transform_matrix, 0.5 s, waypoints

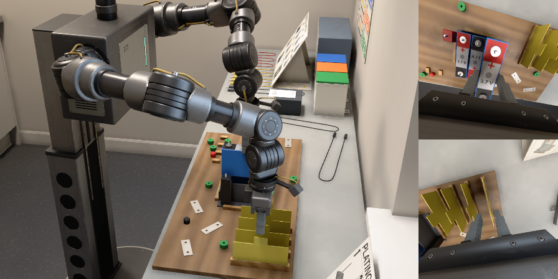R 612 -349 157, 0 0 -100, 10 -100 0, 28. L 503 -44 213, 0 0 -100, 10 -100 0, 40. Base. Camera 798 -1446 1009, -25 84 -48, 96 28 -1
right matrix: 0.995 0.097 -0.001 0.612 0.097 -0.995 -0.002 -0.349 -0.001 0.002 -1.000 0.157; gripper: 0.028
left matrix: 0.995 0.099 0.004 0.503 0.099 -0.995 -0.001 -0.044 0.003 0.001 -1.000 0.213; gripper: 0.040
base: 0.000 0.000 0.000

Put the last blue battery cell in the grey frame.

right matrix: 0.995 0.096 -0.002 0.611 0.096 -0.995 -0.001 -0.348 -0.002 0.001 -1.000 0.158
left matrix: 0.995 0.099 0.005 0.502 0.099 -0.995 -0.002 -0.045 0.004 0.002 -1.000 0.193; gripper: 0.030
